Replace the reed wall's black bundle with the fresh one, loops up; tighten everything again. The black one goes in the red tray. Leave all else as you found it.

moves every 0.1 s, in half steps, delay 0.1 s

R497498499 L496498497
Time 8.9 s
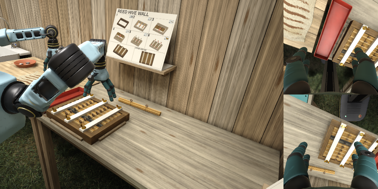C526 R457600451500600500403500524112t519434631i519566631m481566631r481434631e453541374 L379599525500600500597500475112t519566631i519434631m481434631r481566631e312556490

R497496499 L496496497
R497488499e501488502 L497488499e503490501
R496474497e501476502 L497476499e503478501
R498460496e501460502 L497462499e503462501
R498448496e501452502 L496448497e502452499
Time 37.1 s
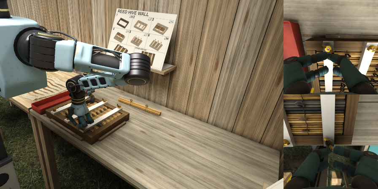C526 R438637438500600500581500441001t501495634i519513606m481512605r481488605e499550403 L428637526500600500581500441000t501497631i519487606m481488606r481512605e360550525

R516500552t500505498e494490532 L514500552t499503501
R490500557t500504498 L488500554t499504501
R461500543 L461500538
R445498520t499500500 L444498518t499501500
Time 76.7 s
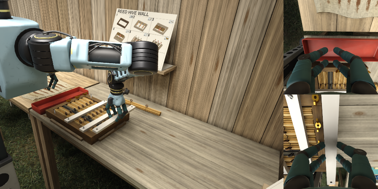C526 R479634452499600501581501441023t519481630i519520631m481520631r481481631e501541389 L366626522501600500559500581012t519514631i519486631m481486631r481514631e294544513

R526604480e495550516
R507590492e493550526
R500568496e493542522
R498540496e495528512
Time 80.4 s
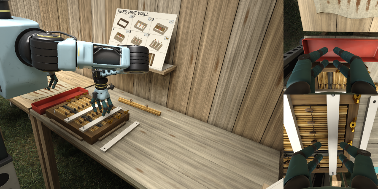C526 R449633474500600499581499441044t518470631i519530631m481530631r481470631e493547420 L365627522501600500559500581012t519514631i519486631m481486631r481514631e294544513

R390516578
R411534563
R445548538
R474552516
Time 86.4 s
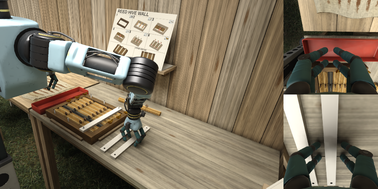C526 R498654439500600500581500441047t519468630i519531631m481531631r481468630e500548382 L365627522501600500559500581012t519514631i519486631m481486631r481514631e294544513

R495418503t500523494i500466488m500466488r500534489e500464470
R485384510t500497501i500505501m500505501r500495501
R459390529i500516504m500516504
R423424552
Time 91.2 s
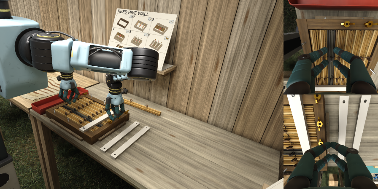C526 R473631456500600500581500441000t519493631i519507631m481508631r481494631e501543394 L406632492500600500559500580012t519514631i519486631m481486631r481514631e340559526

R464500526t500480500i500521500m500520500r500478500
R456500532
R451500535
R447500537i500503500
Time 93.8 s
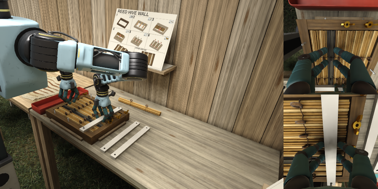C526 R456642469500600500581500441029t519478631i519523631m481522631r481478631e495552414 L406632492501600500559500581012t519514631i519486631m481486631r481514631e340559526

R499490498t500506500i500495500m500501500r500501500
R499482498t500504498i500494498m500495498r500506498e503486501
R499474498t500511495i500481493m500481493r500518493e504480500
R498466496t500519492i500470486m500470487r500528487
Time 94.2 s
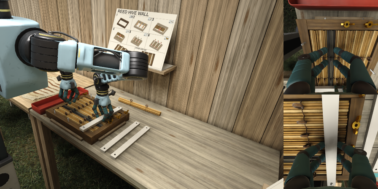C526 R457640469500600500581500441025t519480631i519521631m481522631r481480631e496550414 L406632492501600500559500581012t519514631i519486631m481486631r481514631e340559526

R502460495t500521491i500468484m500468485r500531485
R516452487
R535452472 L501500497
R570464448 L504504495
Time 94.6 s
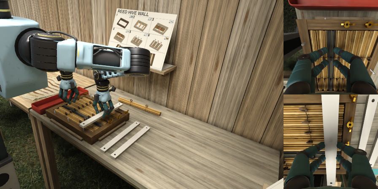C526 R459633468500600500581500441023t519481630i519520631m481520631r481481631e498546410 L406632492501600500559500581012t519514631i519486631m481486631r481514631e340559526

R600482423 L511508490
R621496407 L516516487
R627502402 L519522485
R629504401 L517528489
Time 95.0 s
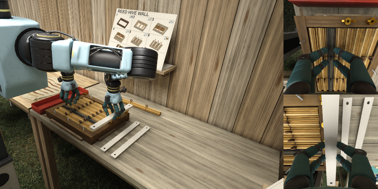C526 R478631454500600501581501441023t519481630i519520631m481520631r481481631e501543389 L408634491500600500559500580012t519514631i519486631m481486631r481514631e343561525

R629504401 L511530492
R627504402 L504530495500500500500
R624508405 L499528498
R605538420 L497522499
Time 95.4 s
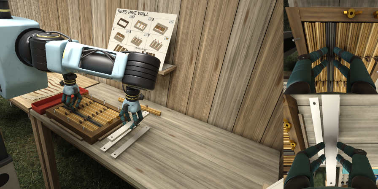C526 R500632438499600501581501441023t519481630i519520631m481520631r481481631e498542369 L410640490500600500559500581012t519514631i519486631m481486631r481514631e345563524

R580572438e497506490 L497518499
R546596462
R521600484 L498506501
R504586495
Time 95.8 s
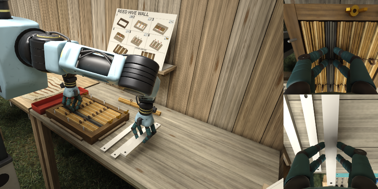C526 R511646430499600500581501441023t519481630i519520631m481520631r481481631e498544370 L410642490500600500559500581012t519514631i519486631m481487631r481513631e345565524

R497566499
R496538500 Lr500501501
hold
hold
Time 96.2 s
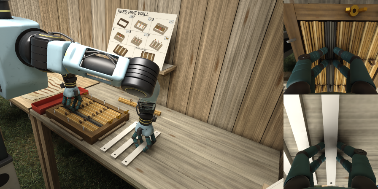C526 R511654429500600500581500441023t519481630i519520631m481520631r481481631e499547375 L410642490500600500559500581012t519514631i519486631m481487631r481513631e345565524

hold
Lr500501500
Lm500499500
Rt500510497i500483494m500483494r500516494 Lt500495500i500504500m500504500r500495500
Rt500499500i500499500m500499500r500499500
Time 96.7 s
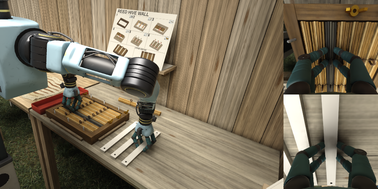C526 R511654429500600500581500441023t519481630i519520631m481520631r481481631e499547375 L410642490500600500559500580012t519514631i519486631m481487631r481514631e345565524

Rt500498500i500502500m500502500r500498500 L496500500t500495500m500504500r500495500
Rt500496500i500504500m500504500r500496500 Lt500495500i500504500m500505500r500495500
R497488499t500495500i500507500m500507500r500494500 Lt500495500i500504501m500499500r500500499
R497460499t500494500i500508500m500508500r500493500 Lm500499500
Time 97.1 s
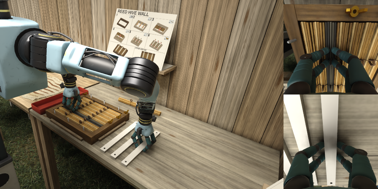C526 R511654430500600500581500441029t519477631i519522631m481523631r481478630e499547374 L410642490500600500559500581001t519507631i519490631m481490631r481509632e345565524

R499426507501506502500i500506500m500505500 L497498499i500505500r500500499
R499394516504516503500i500502500m500502500r500497500 L497492499t500496498i500505498m500507498r500493498
R503398544506534508500r500499500 L497484499t500487493i500519489m500521490r500479490
R506426580511554512500 L497474499t500478485i500531477m500534478r500467478
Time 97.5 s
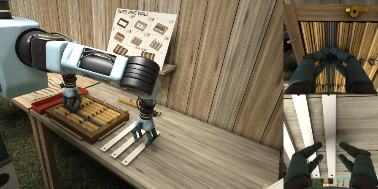C526 R511642431499600501578501437041t519472631i519529631m481529631r481472631e498543368 L410642490500600500559500581000t519505631i519493632m481490631r481509631e345564524

R511462616515570515500e519494571 L498464501t500474481i500537469m500539469r500461469
R515484637518578513500 L499450503i500536470r500462470
R515494641522580511500 L499436503t500476483m500538470
R514496639524582508500 L497424499
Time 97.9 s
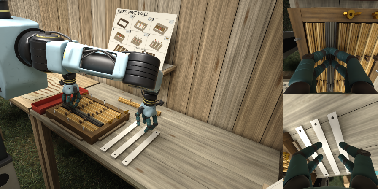C526 R513635450494599511547513412040t519472631i519528631m481529631r481472631e501543381 L410635490500600500559500581000t519503629i519494630m481492631r481507630e344561525

R512496638525582505500 L496418497
R512496638525582500500 L498416496
R510498639524582499500 L497432499
R511498641525582496500 L497460499t499479485i500533474m500536473r500465474
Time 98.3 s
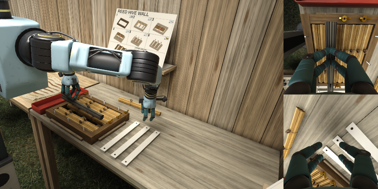C526 R516635474500597526501526403040t519472631i519528631m481529631r481472631e501546396 L410621490501600500559499581000t519503629i519494630m481492631r481507630e343556527

R511498637526578493500e479510606 L498484501t499484490i500526482m500529482r500472482
R510498630524574490500 Lt500490494i500517489m500521489r500480489
R508496613518558491500 Lt500497498i500507496m500512495r500488495
R505496590512536493500 Lt500502500i500499499m500505498r500496499
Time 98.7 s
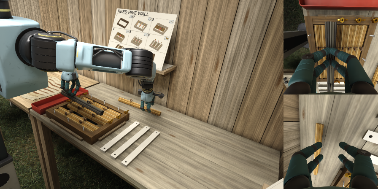C526 R519635497516592535460538416040t519472631i519528631m481529631r481472631e496548413 L410618490500600500559500581000t519504629i519493630m481491631r481507630e344555527

R503496562 Lt500502500m500505498
R501498531503506496500 Lr500495498
Lt500490495i500515492m500520490r500480490
Lt500480488i500529480m500534477r500467477
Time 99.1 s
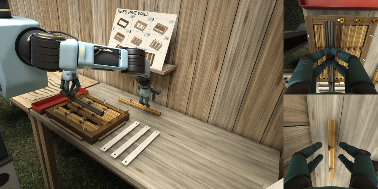C526 R519635507522591535452541423040t519472631i519528631m481529631r481472631e493550421 L410618490500600500559500581000t519506630i519492629m481490631r481509631e344555527

R499498498502500499500 Lt500475484i500535473m500539469r500461469
hold
hold
R497498499 Li500534474
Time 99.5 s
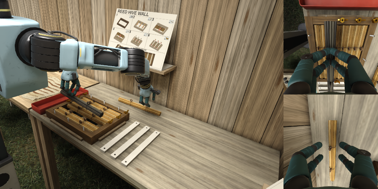C526 R520635507522591536452542423040t519472631i519528631m481529631r481472631e493550421 L410618490500600500559500581000t519503628i519494628m481492631r481507631e344555527

Lt500477485i500535474m500538470
L496498497
hold
Lt500476485
R497498499 L497500499t500479487i500532476m500536473r500465473
Lt500484491i500524484m500529481r500471481
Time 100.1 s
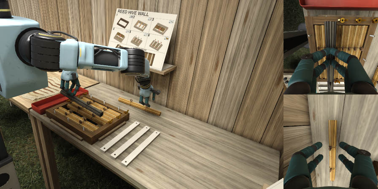C526 R520635508522591536452542423040t519472631i519528631m481529631r481472631e493550421 L410618490500600500559500581000t519503629i519494629m481492631r481507631e343555527

Lt500491495i500516491m500521489r500479489
Lt500497498i500507496m500512494r500488494
L497498504500502500500t500502501i500499500m500505498r500496498
L488498529500514500500t500497499i500506497m500512495r500489495
L479498559500532500500t500485492i500522487m500527484r500474484
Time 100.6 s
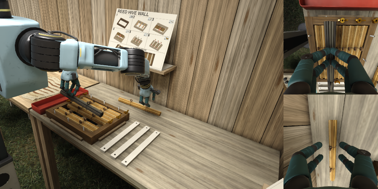C526 R520635508522591536452542423040t519472631i519528631m481529631r481472631e493550421 L410618490500600500560500580000t519505629i519492629m481491631r481509631e342554527

L470498588500558500500t500476484i500534474m500538471r500462471
L465498604500580500500t500476484i500535473m500539469r500461469
L460498614500592500500e434466503
L460498614500598500500m500538470e439466500
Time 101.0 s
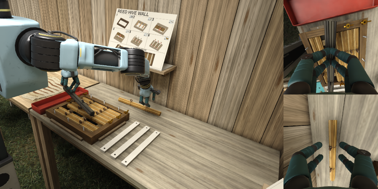C526 R519635508522591536452542423040t519472631i519528631m481529631r481472631e493550421 L405618505500600500583500555000t519503628i519494629m481492631r481507631e331550528

L460498614500600500500t500476485
L460498614502600499500
L463498614502600499500
L462500613502600499500i500535473
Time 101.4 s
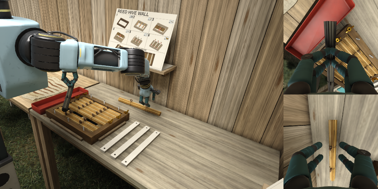C526 R519635508522591536452542423040t519472631i519528631m481529631r481472631e493550421 L398618525500600500600500500000t519503629i519494629m481492631r481507631e323546527

L461504611500598500500t500476484
L465512604500590500500
L473528577502564499500
L483542545502534499500
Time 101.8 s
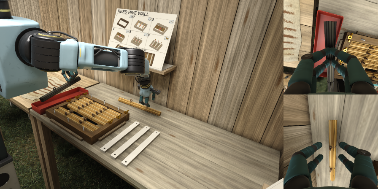C526 R519635508522591536452542423040t519472631i519528631m481529631r481472631e493550421 L392619543500600499585500448000t519503629i519494629m481492631r481507631e320545526

L491536518
L496520505
L499506498
hold
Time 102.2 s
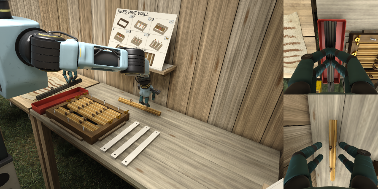C526 R519635508522591536452542423040t519472631i519528631m481529631r481472631e493550421 L391625548500600500580500440000t519503629i519494629m481492631r481507631e320547526

hold
hold
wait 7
Rt500511500i500489500m500489500r500511500 L502530495
L503562492
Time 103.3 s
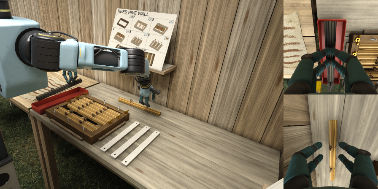C526 R519635508522591536452542423040t519472631i519528631m481528631r481472631e493550421 L391625548500600500580500440000t519503629i519494629m481492631r481507631e320547526

Rt500510500i500489500m500489500r500511500 L503588492
Rt500506498i500489497m500489497r500511497 L500594496
Rt500502500i500497500m500497500r500503500 L500582496e530528500
Rt500508498i500488496m500488496r500512496 L498562496
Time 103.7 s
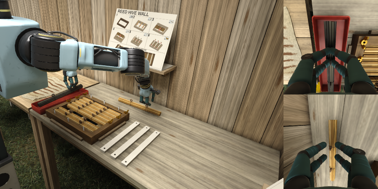C526 R519635508522591536452542423015t519484630i519515630m481515630r481485630e493550421 L391639547500600500580500440000t519503629i519494629m481492631r481507631e325553526

Rt500500502i500502502m500502502r500498502 L499534498
Rt500505498i500490497m500491497r500509497 Li500536473
Rt500496501i500506502m500506502r500494502 L499504498
Rt500497501
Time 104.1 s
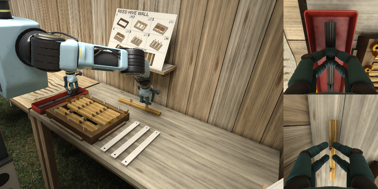C526 R519635508522591536452542423006t519488630i519510629m481510629r481490629e493550421 L391646547500600500580500440000t519503629i519494629m481492631r481507631e326554526

Rm500506502
hold
Lt500479487i500532476m500535474r500465474
Lt500493495i500517490m500520488r500480488
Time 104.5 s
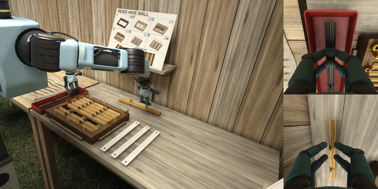C526 R519635508522591536452542423016t519484631i519516631m481515631r481484631e493550421 L391646547500600500580500440000t519503629i519494629m481492631r481507631e326554526

Lt500509501i500496500m500500498r500501498
Lt500515502i500487502m500492500r500509500
Lt500513502m500492500r500510500
Li500490502m500492501r500509501
Lt500502501i500496501m500497501r500504501
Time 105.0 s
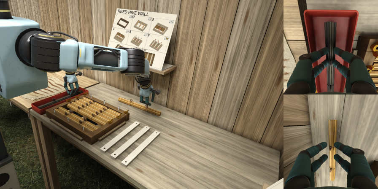C526 R519635508522591536452542423016t519484631i519516631m481515631r481484631e493550421 L391646547500600500580500440017t519517631i519484631m481485631r481515630e326555526

Li500499500r500500501
Lt500499500i500501500r500499500
Lm500501500
L499484498
L499458498t500499500
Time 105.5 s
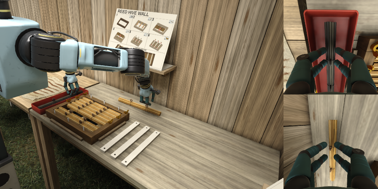C526 R519635508522591536452542423016t519484631i519516631m481515631r481484631e493550421 L391645547500600500580500440018t519517631i519483631m481484631r481516631e326554526

L494426492500496500500
L484402482500492500500t500499500i500501500
L464406462500470500500
L446436445498436501500
